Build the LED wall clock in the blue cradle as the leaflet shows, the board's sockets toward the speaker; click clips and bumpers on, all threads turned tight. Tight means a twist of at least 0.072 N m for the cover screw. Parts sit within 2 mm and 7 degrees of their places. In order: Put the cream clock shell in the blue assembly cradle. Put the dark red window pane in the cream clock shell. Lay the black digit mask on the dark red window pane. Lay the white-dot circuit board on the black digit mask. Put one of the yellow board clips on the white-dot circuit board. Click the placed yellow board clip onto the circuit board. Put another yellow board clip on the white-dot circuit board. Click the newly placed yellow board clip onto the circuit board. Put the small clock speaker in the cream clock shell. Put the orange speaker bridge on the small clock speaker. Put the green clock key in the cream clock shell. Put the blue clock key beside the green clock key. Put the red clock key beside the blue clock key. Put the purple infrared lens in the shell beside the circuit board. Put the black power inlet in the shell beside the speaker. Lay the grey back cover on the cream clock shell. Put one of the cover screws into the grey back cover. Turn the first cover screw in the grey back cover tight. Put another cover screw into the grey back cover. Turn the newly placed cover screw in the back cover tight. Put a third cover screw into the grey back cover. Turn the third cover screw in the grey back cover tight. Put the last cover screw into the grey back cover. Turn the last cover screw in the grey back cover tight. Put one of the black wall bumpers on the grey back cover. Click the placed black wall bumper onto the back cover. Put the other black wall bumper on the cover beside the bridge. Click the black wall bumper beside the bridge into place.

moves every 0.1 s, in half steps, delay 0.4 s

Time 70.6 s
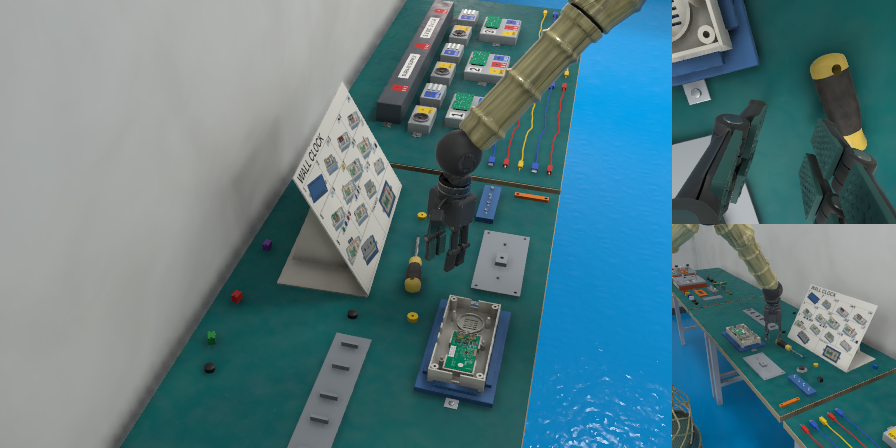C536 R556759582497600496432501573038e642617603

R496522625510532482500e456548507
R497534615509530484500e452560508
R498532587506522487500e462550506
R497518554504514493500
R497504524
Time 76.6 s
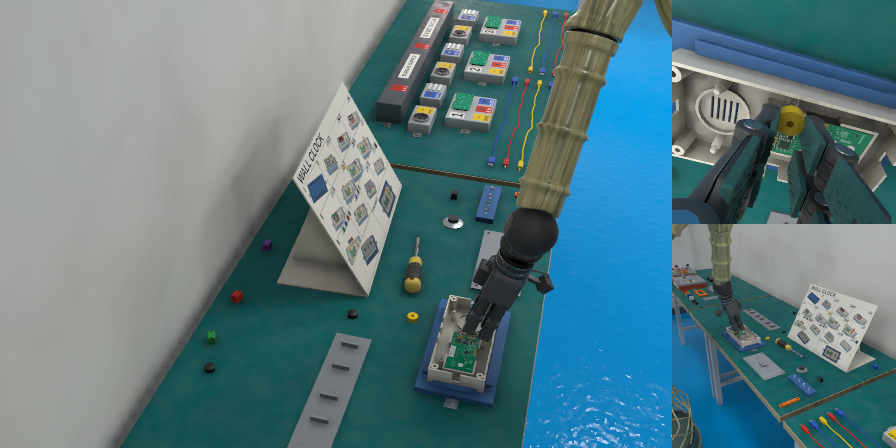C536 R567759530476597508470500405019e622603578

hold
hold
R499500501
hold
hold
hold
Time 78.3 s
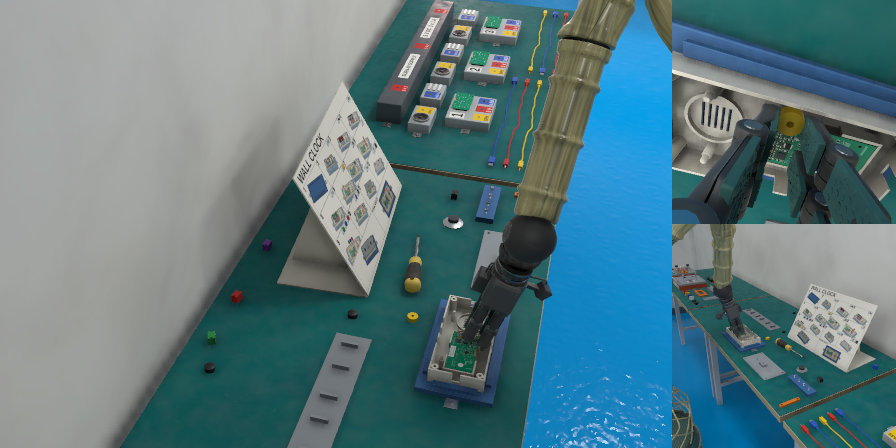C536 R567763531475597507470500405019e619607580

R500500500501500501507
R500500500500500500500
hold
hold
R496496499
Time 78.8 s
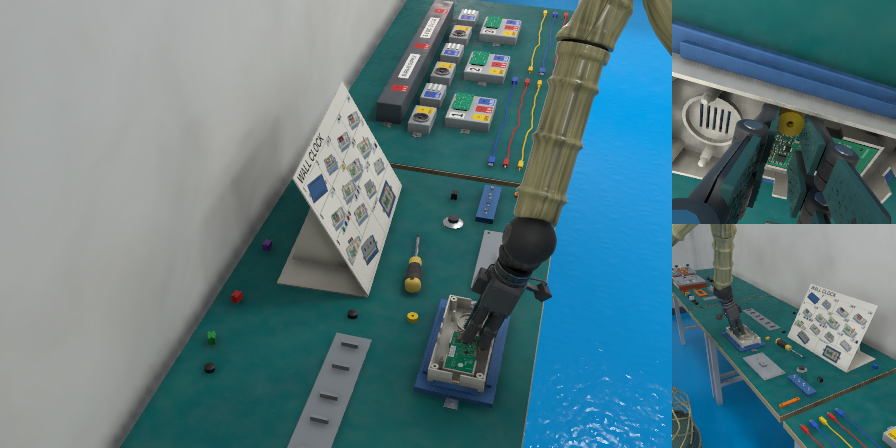C536 R567764531475597508470500405022e619608581

R492490500
R492488500
R493488502501500499500
hold
hold
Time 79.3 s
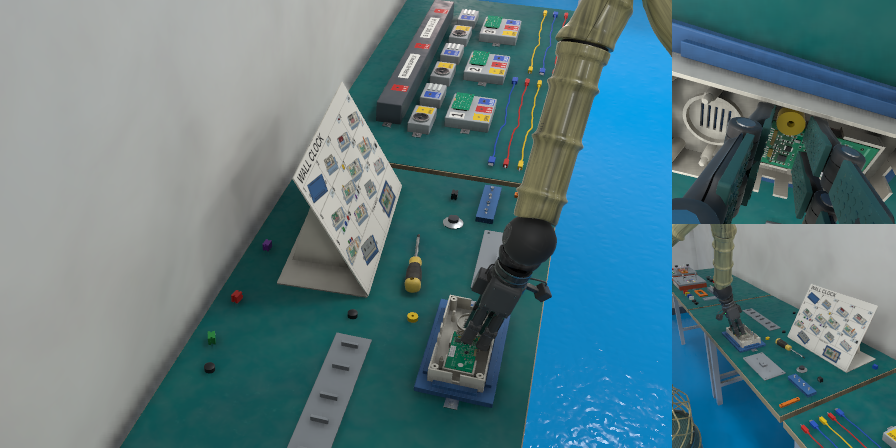C536 R566764531475597508470500405026e619607581

hold
R500498500500500500487
hold
hold
hold
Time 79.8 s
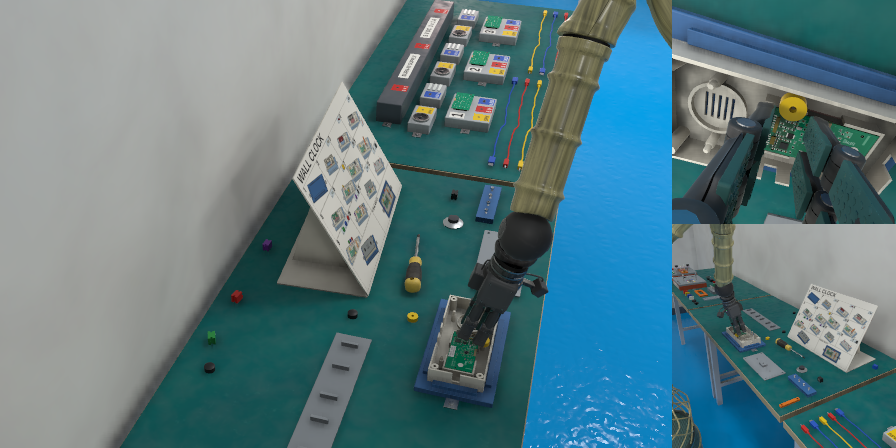C536 R565761531476597508470501405026e619605578

R500504500
R500508500
R499514499
R499522499
R500528500
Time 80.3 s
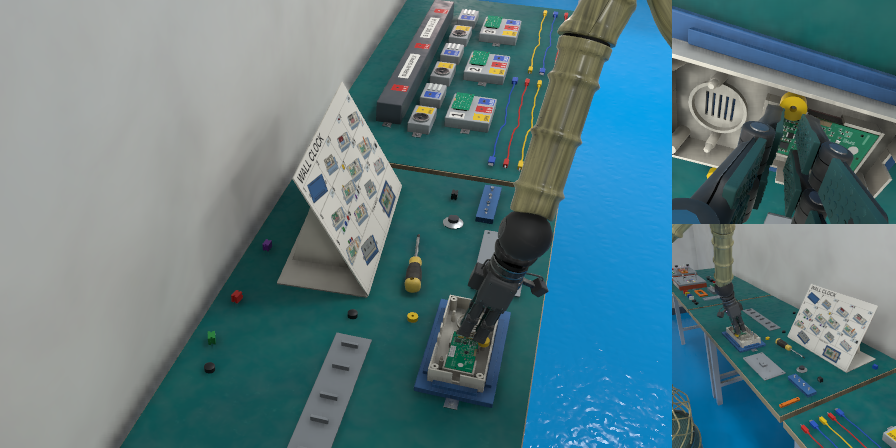C536 R565761531476597508470501405013e619605578

R500532500
R500534500
hold
R500534500499500501497
R500534500499500501509
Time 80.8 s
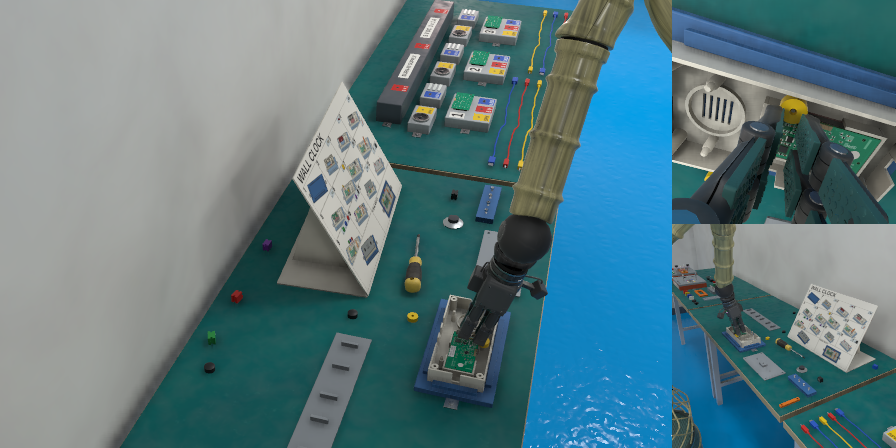C536 R565763531476597508470501405013e618606578

hold
hold
hold
hold
R500518500
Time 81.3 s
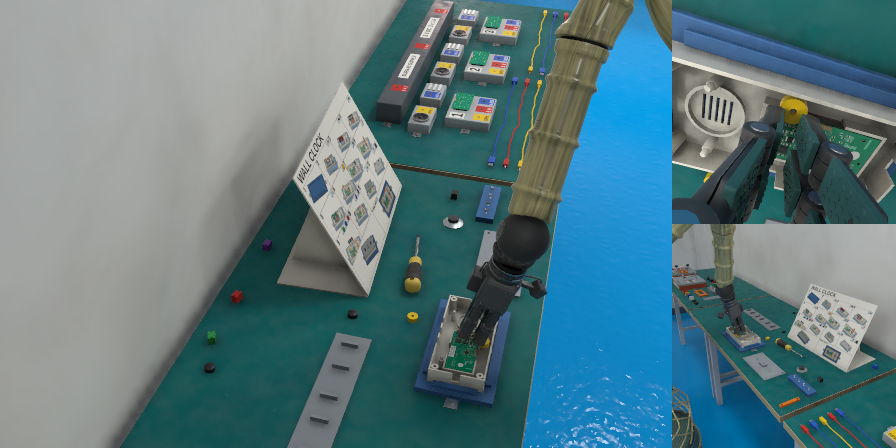C536 R565763531477597508470501404013e618605577

R500502500500502503523
R500486500
R500474500
R501478499
hold
hold
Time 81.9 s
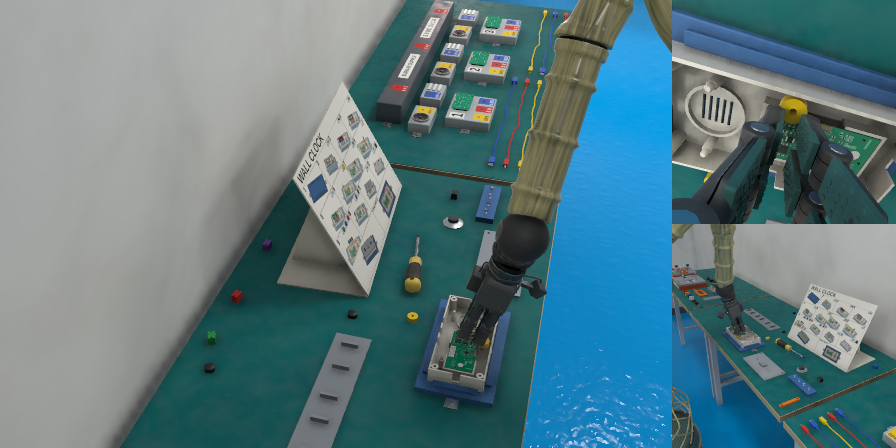C536 R565763531477597508470501405013e618605577

R499500501
hold
hold
hold
R493502505498512496500
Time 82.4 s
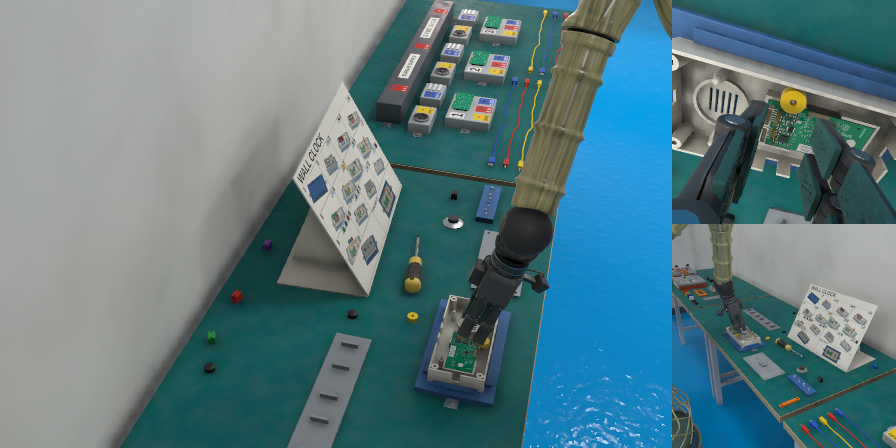C536 R565759531476597508469500405036e621602577

R484500512497528492500e493504496
R469500523491550486500e494522519
R457502534486572480500e494538537
R449502543479586479500e497548548
R447502541475592480500e505556555
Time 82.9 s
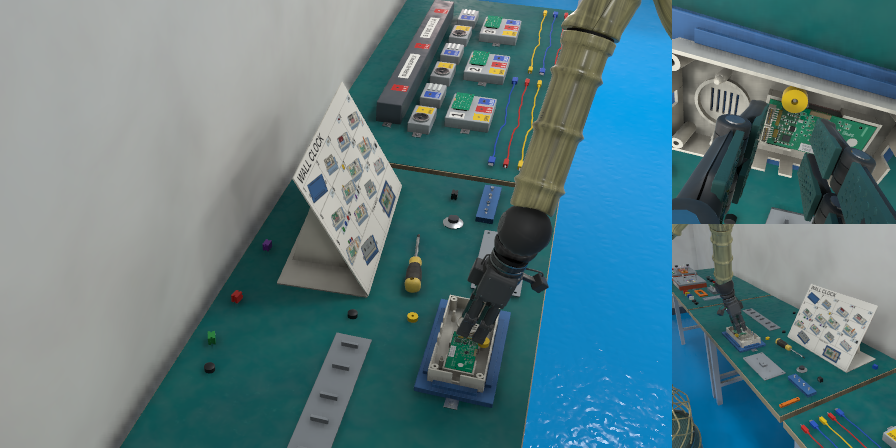C536 R564759532477597509466500406036e621602577

R446500540474594485500e511558560
R444506541471592490500
R446522540469588496500
R451534537472580499500e510556546
R463528529480560501500e509540532
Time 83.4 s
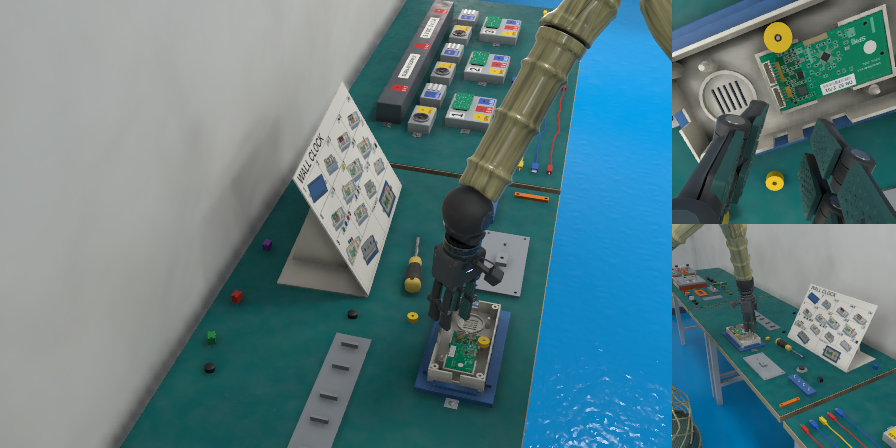C536 R553759541499600501414500448036e620612586

R477516517489538503500e508520518
R490504505496518504500
R499500499
hold
hold
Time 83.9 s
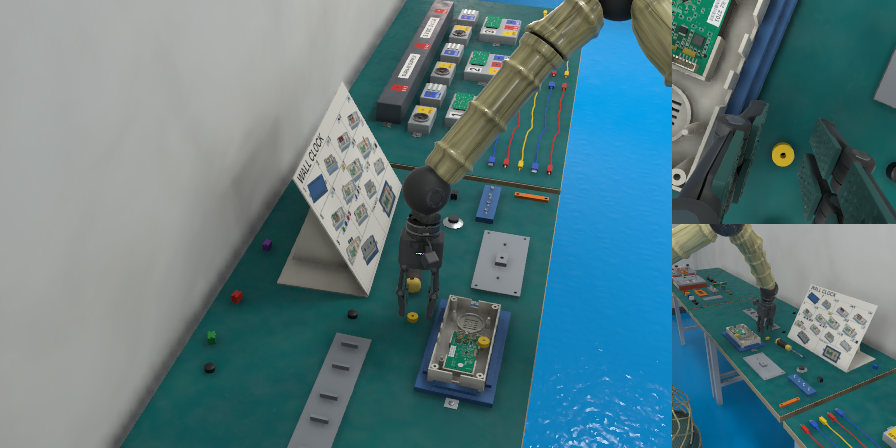C536 R539765550496597477402502522036e623627599

hold
hold
R500500497
R500500497
hold
hold
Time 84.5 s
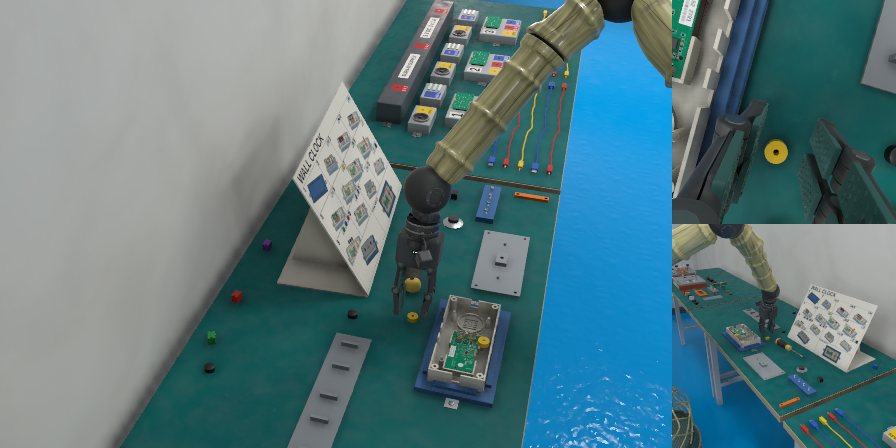C536 R538765551493597476404500530036e623627600

R501504499500500500496
R501510499
R500520500
R500526500
R501524501
R501516501
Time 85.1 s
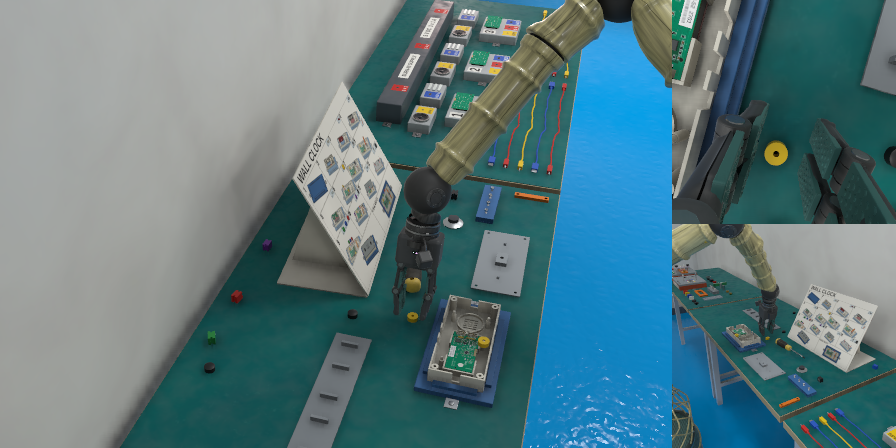C536 R538766551493597476404500530033e623627600

R500506500
hold
R501500499500500500480
hold
R500500500
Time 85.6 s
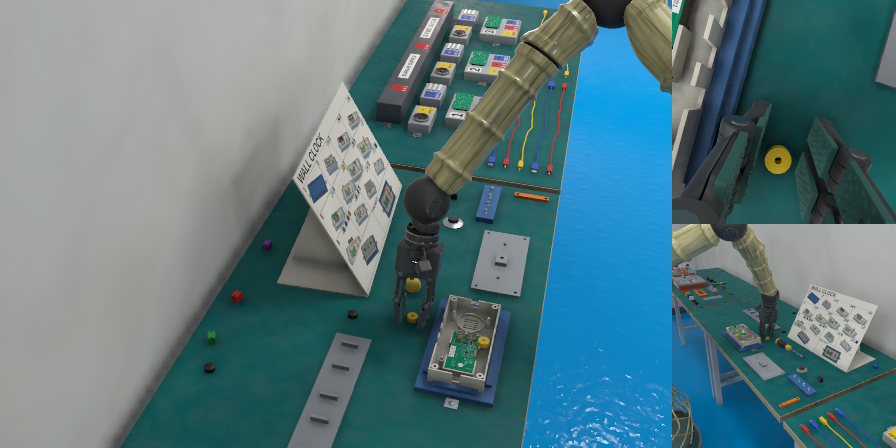C536 R538771551493597475404500530032e620630600

hold
hold
hold
R501486496500496500490
R505470488500486500500e516496509
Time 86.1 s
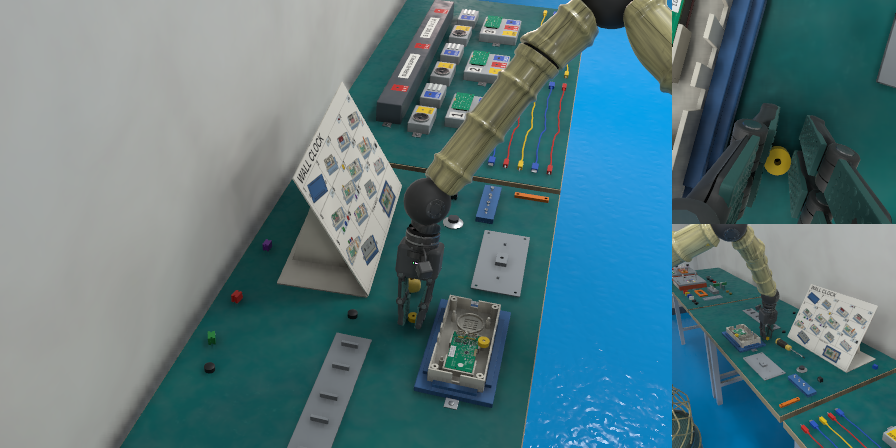C536 R538771551493597475404500530020e620630600

R511452472500464500500e522498514
R520444454500438500500e518502513
R525456439500416500500e500514508
R530476427499404499500e480526501
R531492423500398497500e463530491
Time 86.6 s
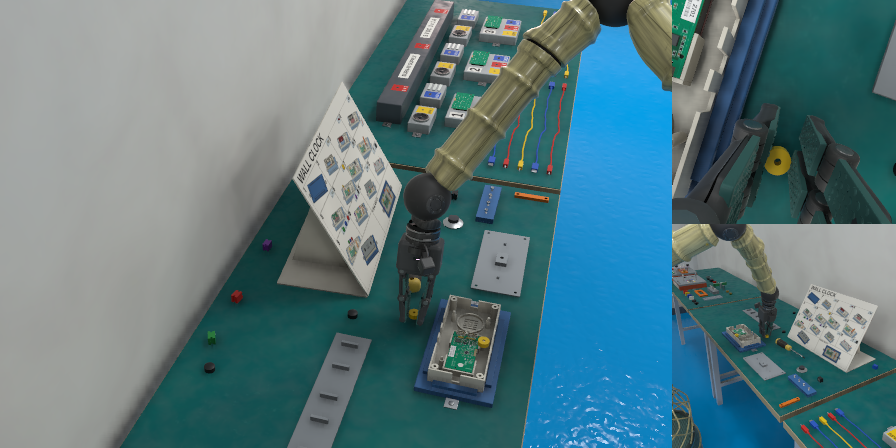C536 R539767549495597475402500522020e622629600

R531498426501398499500e452528482
R528500429500402500500e450520475
R527502433499410499500e450514469
R520506451499432499500e459510471
R512508468500458500500e473508482
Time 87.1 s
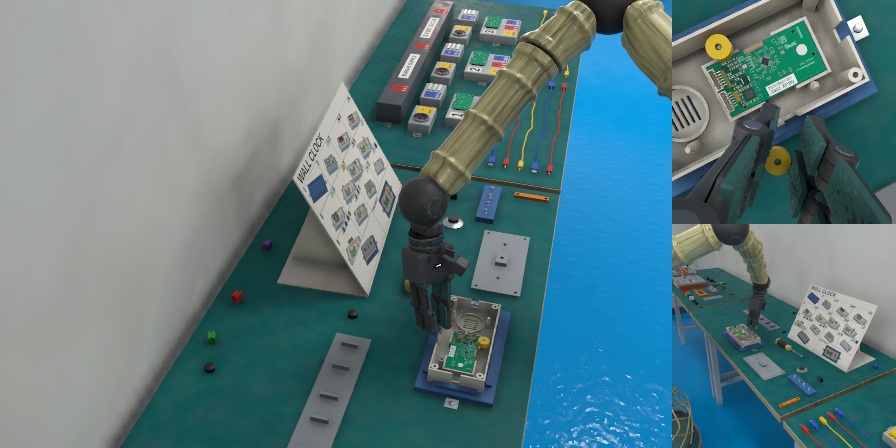C536 R546759532515597479419500441020e620633601

R506506487500480500500e487504491
Re497500497
R500498500
hold
R500500497
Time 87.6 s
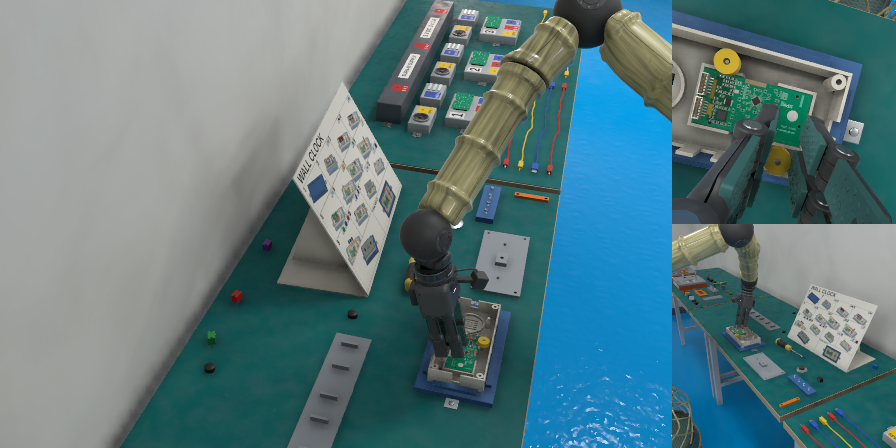C536 R552760519525596492470500405020e609637594

R500508497
R500514497
R500512500
R500508500
R500508500
R500508500
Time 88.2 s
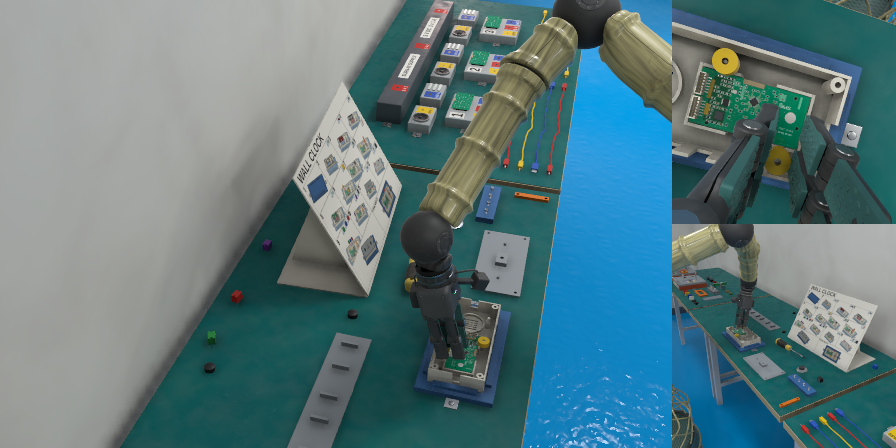C536 R552761518525596492470500404020e608637593

hold
hold
hold
R501500499500500500510
R500500500500500500506
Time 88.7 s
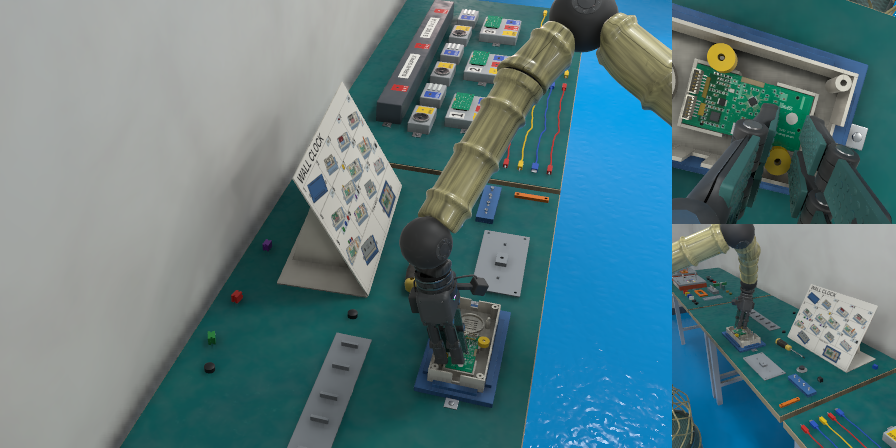C536 R552763518525596492470500404020e607638593

hold
hold
R501498499
R505494497
R507490495
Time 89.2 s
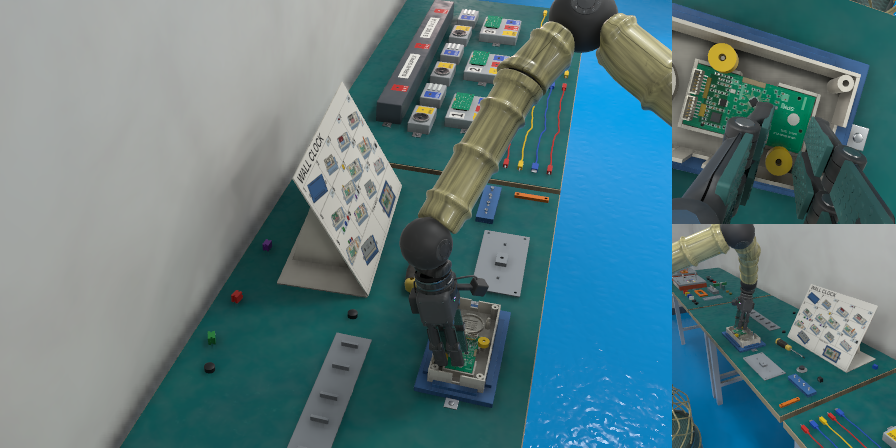C536 R552763518525596492470500404026e607638593

R505488497e506498502
R504490498e504500504
hold
hold
R501500499501498499487
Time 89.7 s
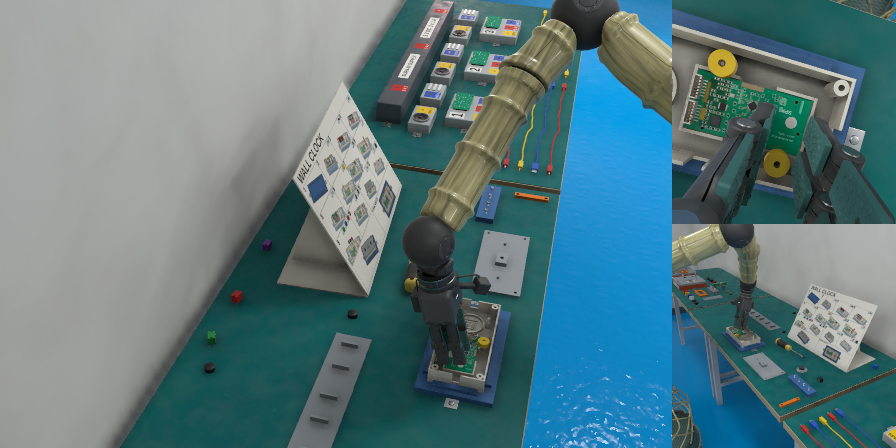C536 R553762518525596492470500405026e607637593

hold
R500500500500500500500
hold
hold
R500504497
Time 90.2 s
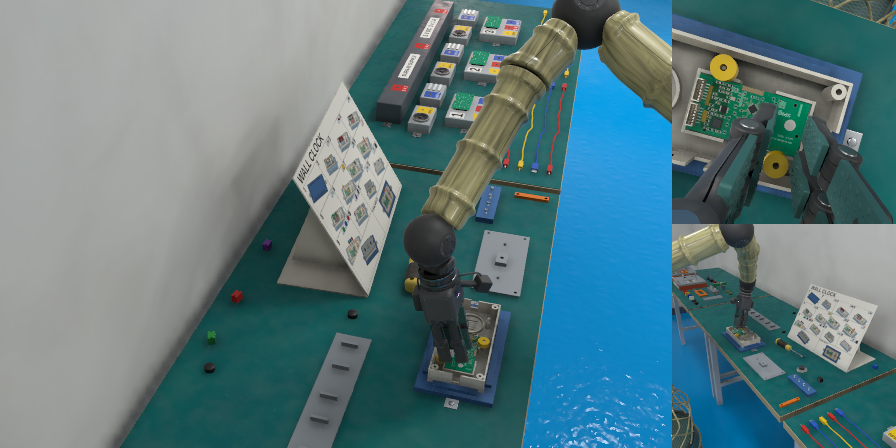C536 R554761518526596493471501404015e608637593

R500510497
R500518500
R500524500
R501530501
R500532500
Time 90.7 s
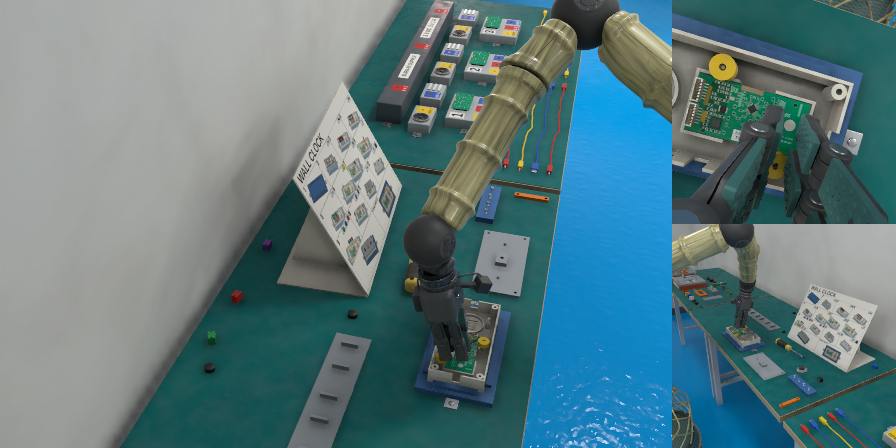C536 R554762518526596492471500404013e607637593

hold
hold
hold
R501516501e499518507
R501500501498500496523e503510508
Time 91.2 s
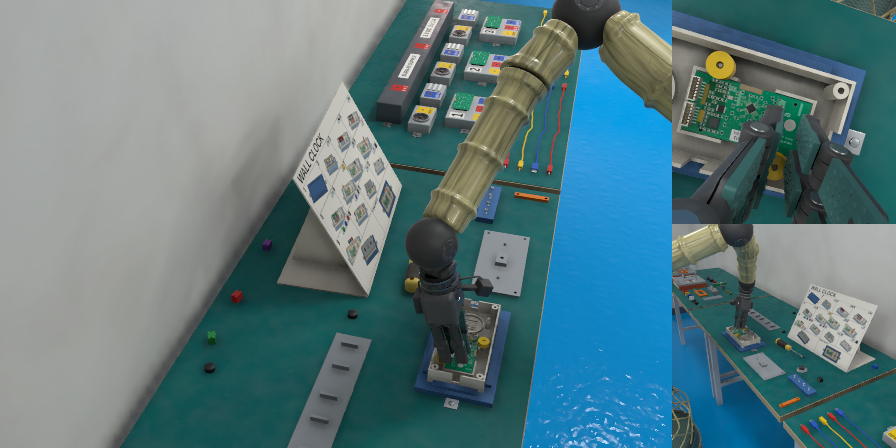C536 R553763518524597493471501404013e607637593

R500484500
R500474500
R501478499
hold
hold
hold
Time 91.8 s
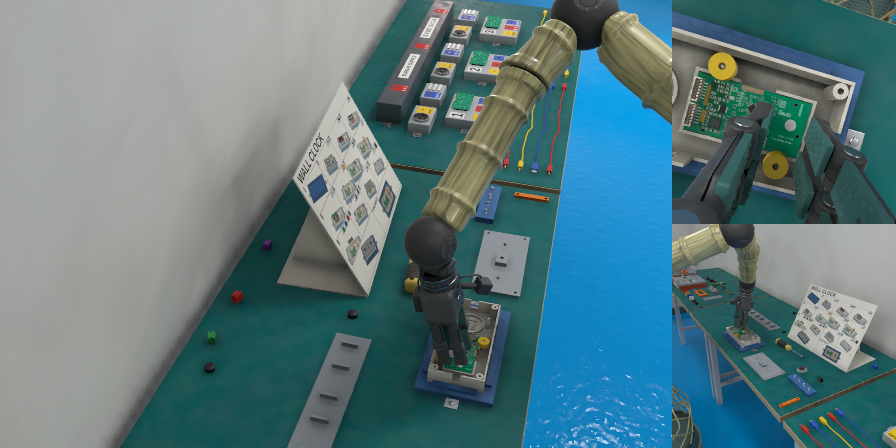C536 R553762518525597493471500404037e608637593

R502498515500502500508
R504498538500506503500e530500524
R508500572500510506500e552500541
R514502601502512507500e571500553
R515500618505514507500e581498556
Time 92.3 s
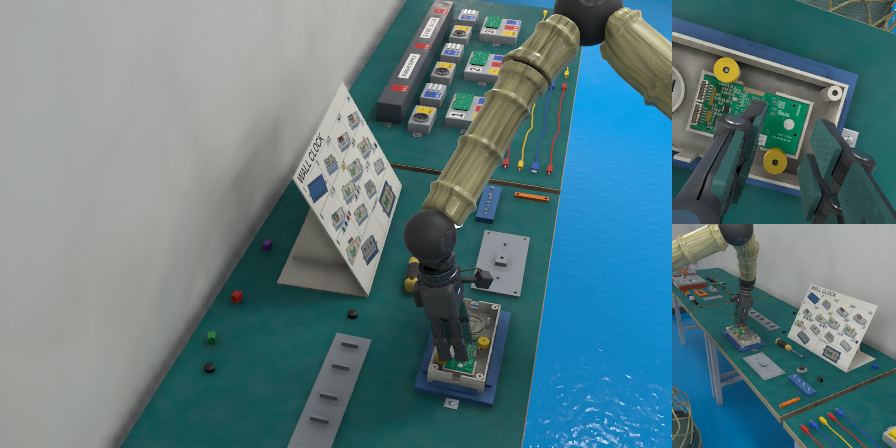C536 R554759518526596493471500404037e609635593

R516500624505516507500e585500555
R516500627505516507500e588502552
R516500627505516507500e585506546
R517500628505516507500e584506540
R516500627505516507500e580508536
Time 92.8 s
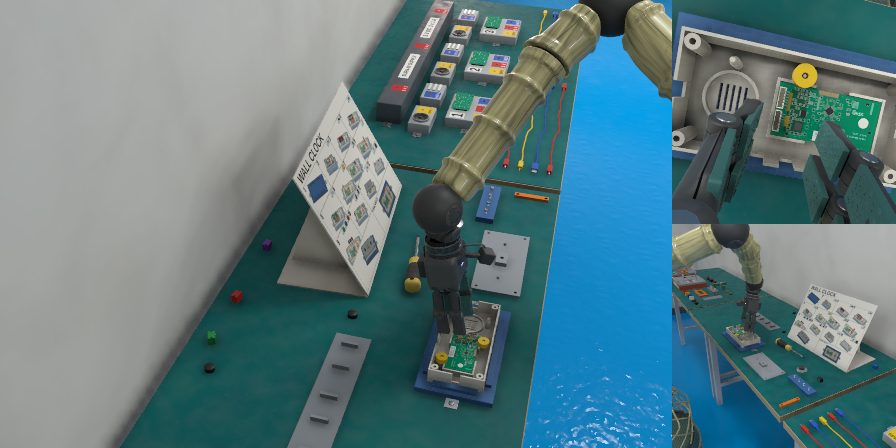C536 R556759539520598492462500408045e624635605

R516498627507516507500e576512532
R516498627507516507500e574512528
R516500627507516507500e565514523
R516500627507516507500e562514521
R514500628507516507500e555514517
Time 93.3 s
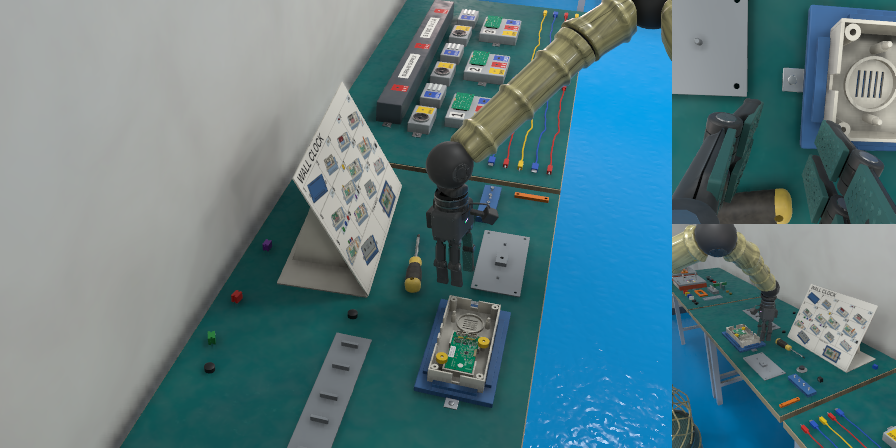C536 R560759574512599492448499415045e647637617

R514504625507518507500e548518516
R514518620506516505500e535524515
R512530610506514505500e523526513
R509526583507510504500e515518508
R506514551506506502500e507510504
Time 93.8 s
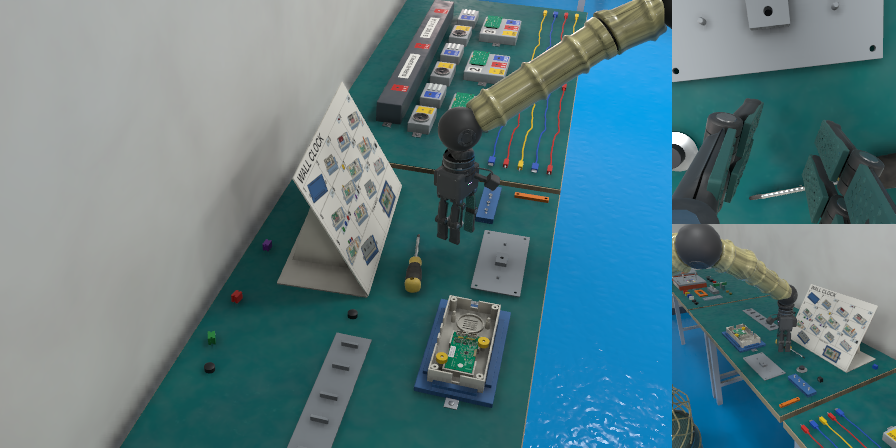C536 R565759608505600496436500424045e666642624

R500502521e501504501
hold
R499500499
hold
R500500497500502500492
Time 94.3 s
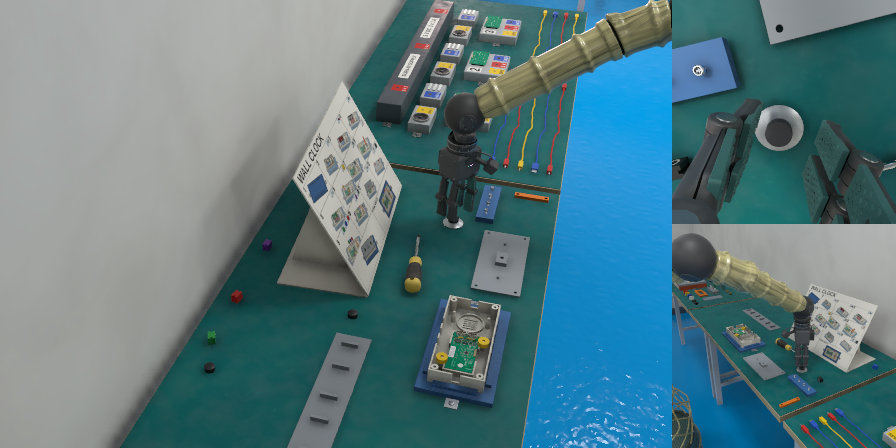C536 R568764633501600499427500431045e672648627

R500502497
R500508497
R501518496
R501524496
R500520497
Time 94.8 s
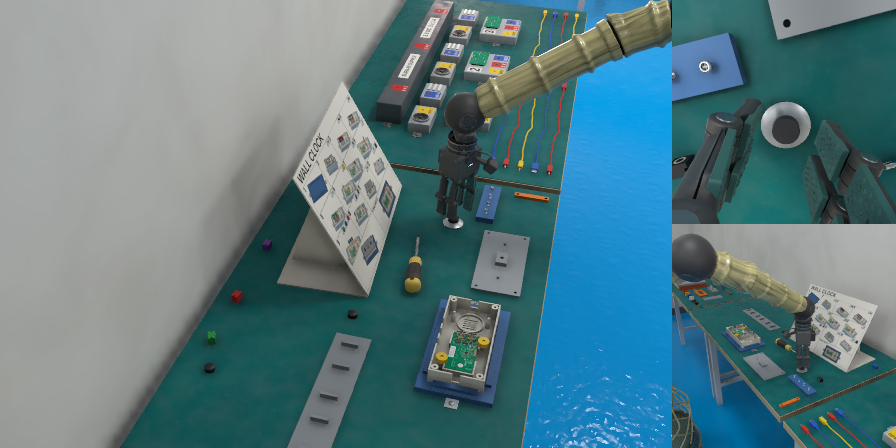C536 R568765635500600500427500432040e672648627

R499512499
hold
hold
R500498500500500500476
hold
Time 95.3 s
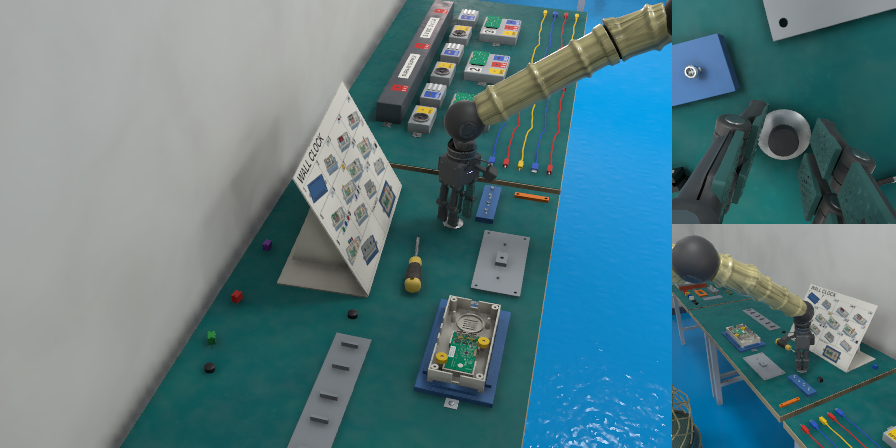C536 R568770634500600500427500432037e671649627

hold
hold
hold
hold
R500486492
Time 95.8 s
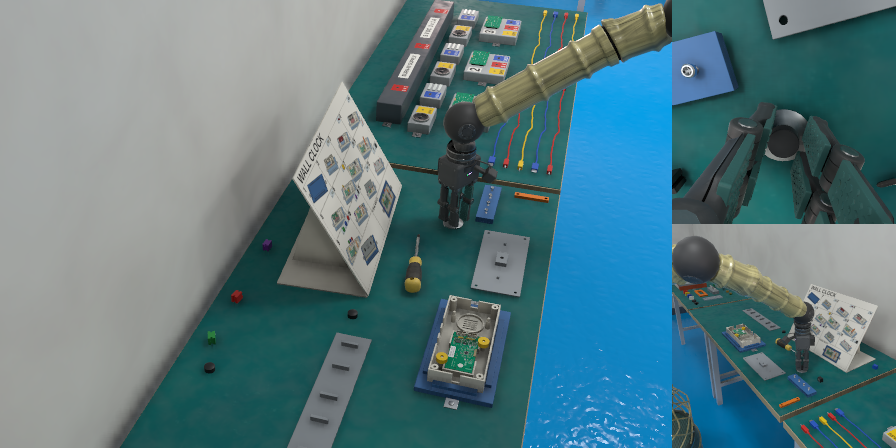C536 R568770634500600500427500432025e670649627

R499470480500496500500e510490498
R499450451500490500500e515478495
R498442418500486500500e511466491
R495454388501482499500e495464488
R494474371499478499500e478470486
R495492367499478499500e468474485
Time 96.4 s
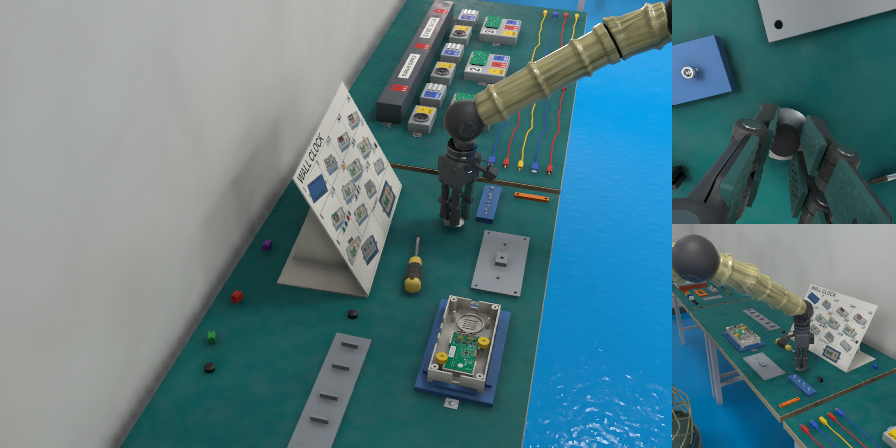C536 R568768633500600500427500432020e671648627

R497498366499478499500e458476484
R497500366499476499500e449478482
R495498364497476500500e445476478
R495500364497478500500e438478474
R495500364497478500500e430480470
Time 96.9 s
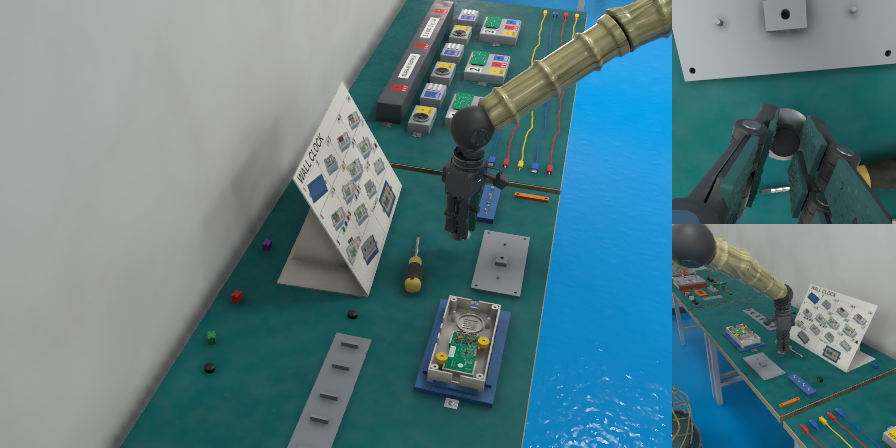C536 R567758607500600500439501421020e669639624

R495500370497478500500e427480467
R496502381499480499500e427486467
R496504411499484499500e442494475
R497506444499490501500e462500482
R500506473
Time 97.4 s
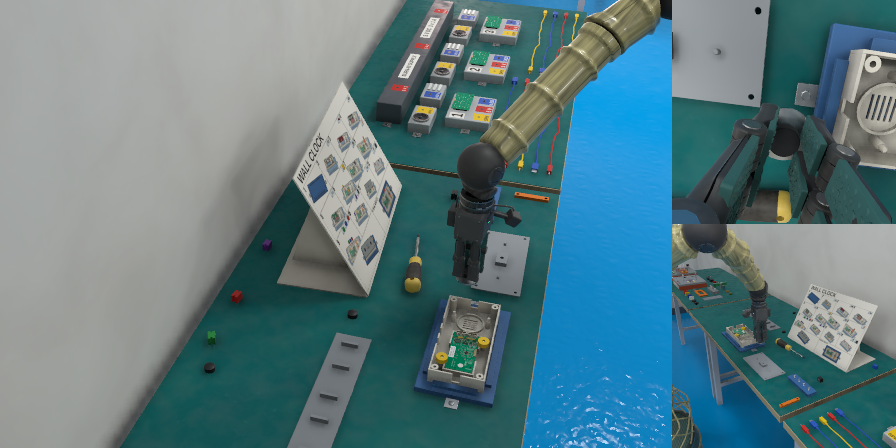C536 R566758567501600500459500409020e652632617

hold
hold
hold
hold
hold
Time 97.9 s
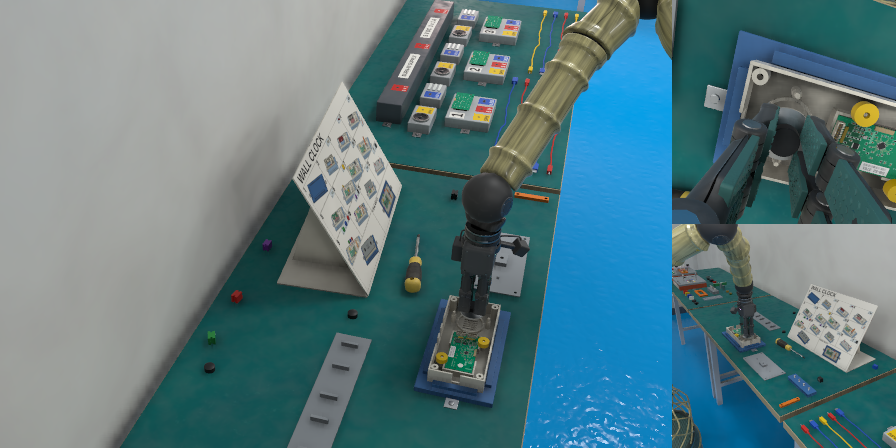C536 R566759547501600500470500405020e639630610

R499500499
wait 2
R500498500
hold
R500500500
R499510499500498497500
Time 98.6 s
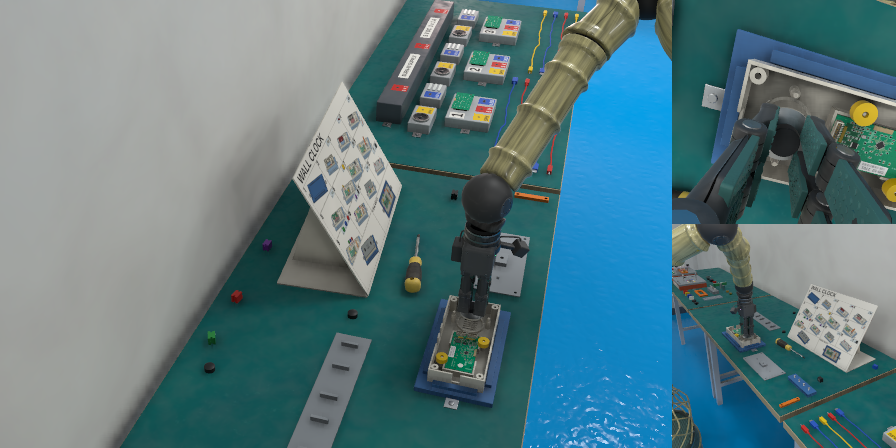C536 R566759546501600500470500405020e639630610

R499520499498498496500
R499524499
R501524499
R501518499
R500510500
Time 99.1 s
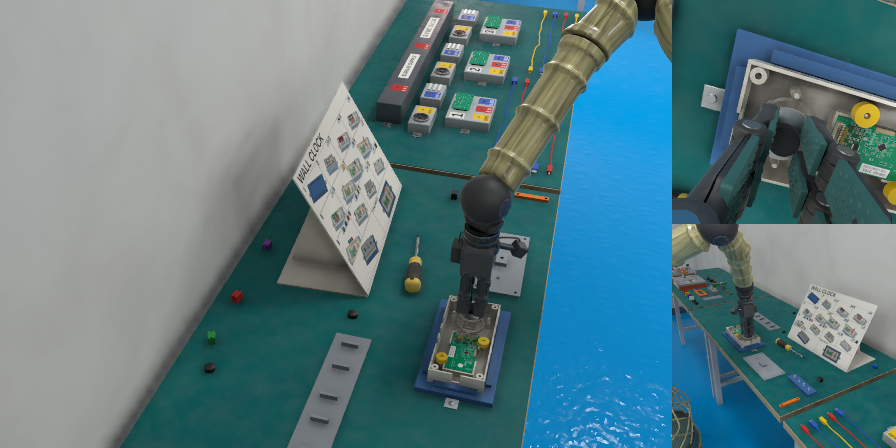C536 R566760546502600499471500404020e638631610

R500506500
R500506500
Re500504503
hold
hold
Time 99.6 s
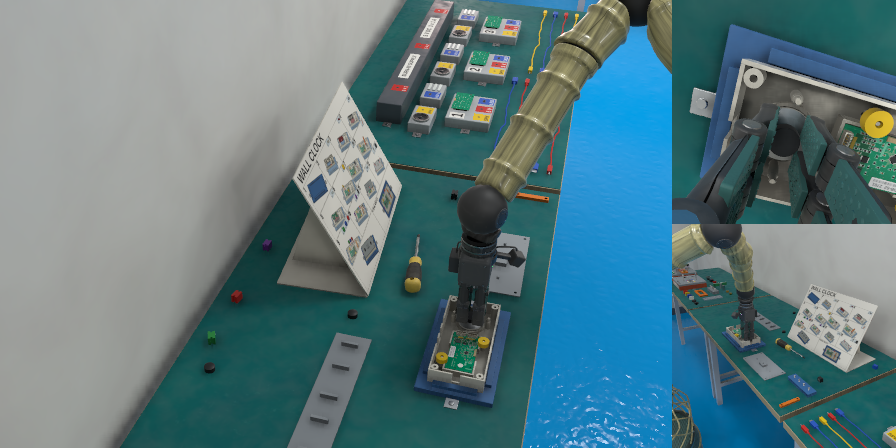C536 R566765546502600499471500404020e635633610

R501500499500500500512
hold
hold
hold
hold
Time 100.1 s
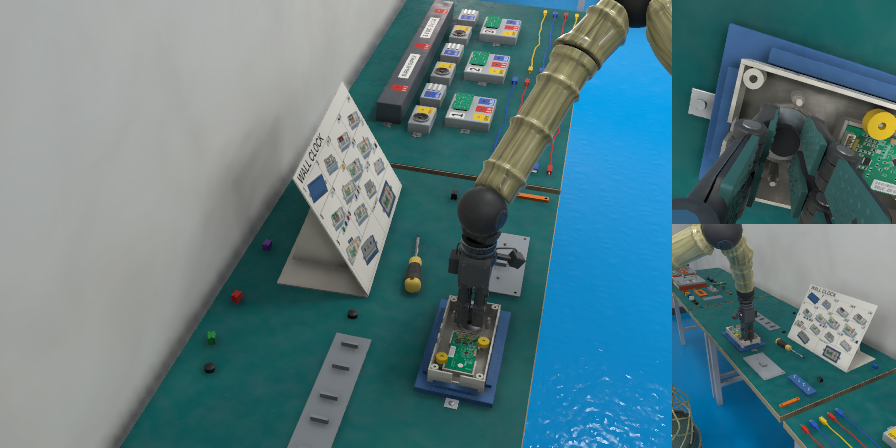C536 R566766546502600499471500404020e635634610

hold
R499486499
R500472503
R508472515e530492511
R519480536500500500504e546500520
R532490569e573506533
R545496599e597516541
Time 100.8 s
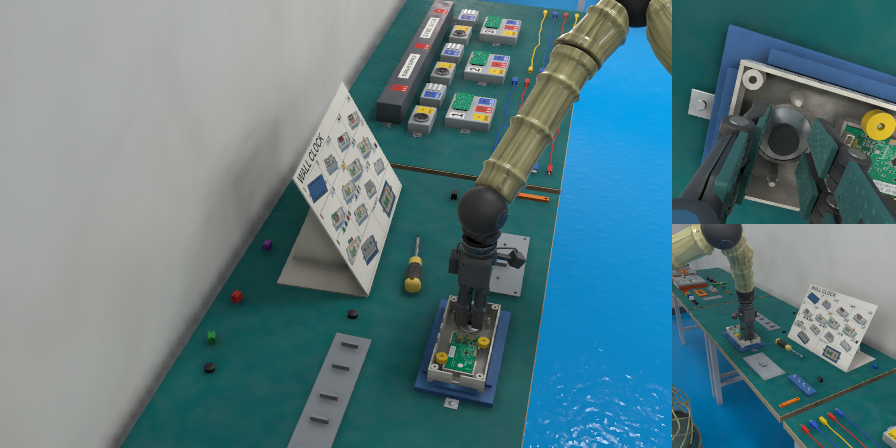C536 R566765546502600499471500404033e635633610

R555500616e616520544
R558500621501500501500e621524538
R557500623e621528533
R557500623e618532527
R557500623e613534520
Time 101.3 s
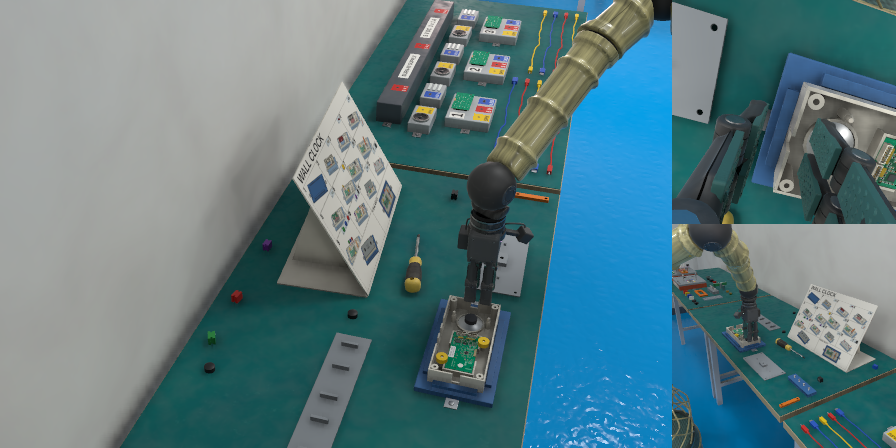C536 R572760561502600499471499404037e652633617

R557500623e607538515
R557500623e601540510
R557498623503500500500e597542506
R555498624e589544502
R557500626e581546500
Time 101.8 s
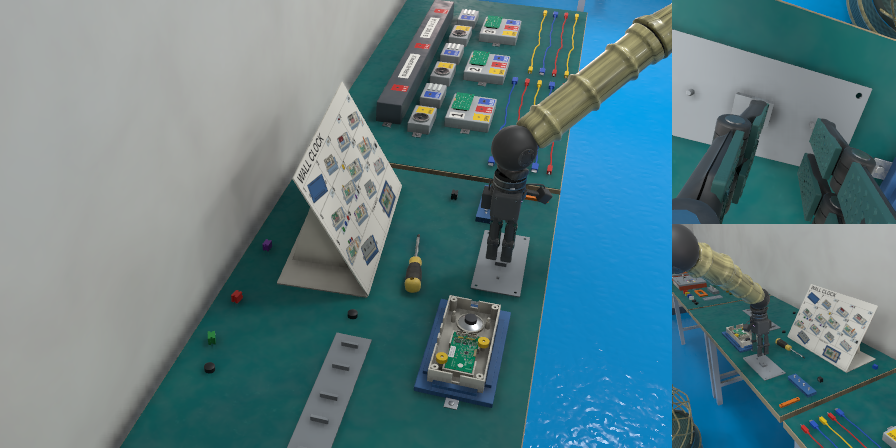C536 R587760594501600498471499404037e686642626

R557500626504500498500e572544497
R557504623e559544497
R555518619
R549532611503500500500
R536526583
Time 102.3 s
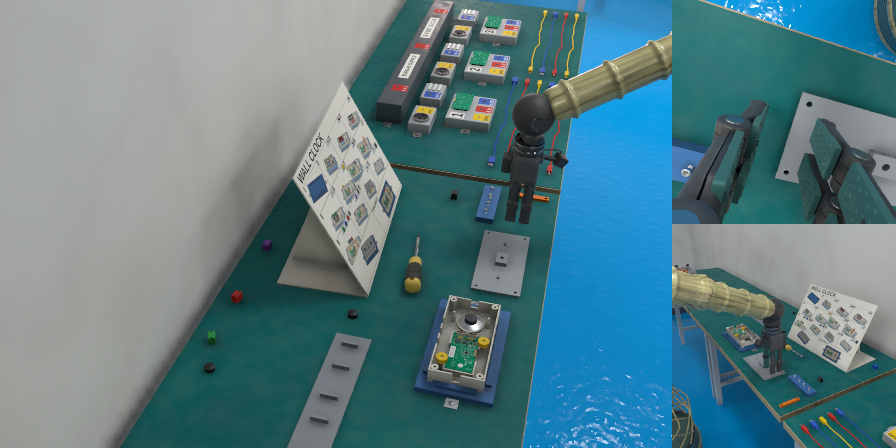C536 R603761628501600498471498404037e713655628

R523516553
R510504525
hold
hold
hold
